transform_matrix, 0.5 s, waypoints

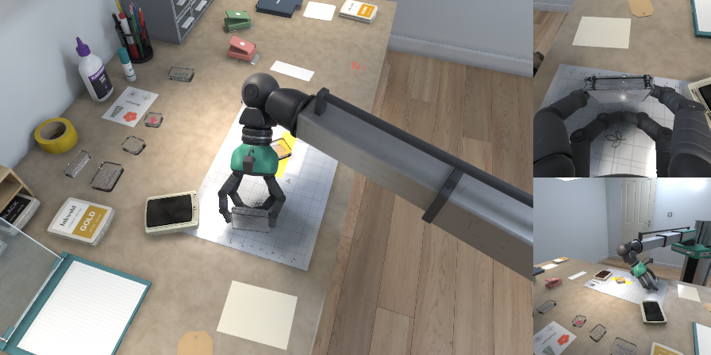R 775 498 33, -55 38 -74, 56 83 0, 70, tips 18 -46 147, 18 40 146, -18 6 137, -18 -5 137. Camera 416 642 714, 52 -26 -82, -45 -89 0
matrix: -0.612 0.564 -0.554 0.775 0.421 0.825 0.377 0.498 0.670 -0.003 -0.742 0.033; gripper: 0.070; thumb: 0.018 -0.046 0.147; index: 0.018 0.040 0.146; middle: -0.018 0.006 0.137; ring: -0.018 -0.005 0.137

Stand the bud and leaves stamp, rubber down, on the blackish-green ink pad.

matrix: -0.628 0.494 -0.602 0.793 0.120 0.825 0.552 0.512 0.769 0.274 -0.577 0.073; gripper: 0.056; thumb: 0.018 -0.034 0.145; index: 0.018 0.023 0.145; middle: -0.018 0.025 0.145; ring: -0.018 -0.024 0.145
